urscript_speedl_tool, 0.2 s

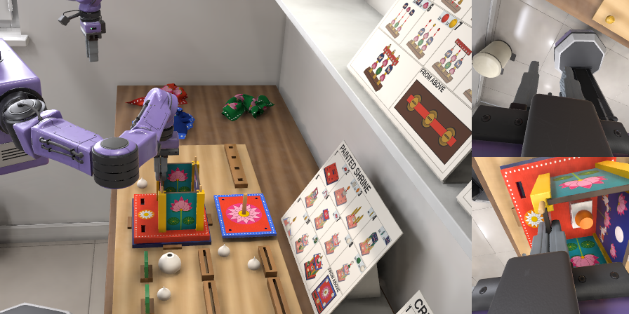R -154 859 1388, 0 100 0, 99 0 15, 5. L -434 713 1879, 0 100 0, 40 0 -92, 32. Base. Camera 1012, 3 50 87, 100 -6 0

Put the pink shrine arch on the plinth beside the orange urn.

speedl(in_tool([0.000, 0.000, 0.000, 0.03, 0.01, 0.00]), a=5) # right
rq_move(205) # right
speedl(in_tool([0.000, 0.000, 0.000, 0.00, 0.00, 0.00]), a=5) # left
rq_move(168) # left
set_base([0.000, 0.000, 0.00])
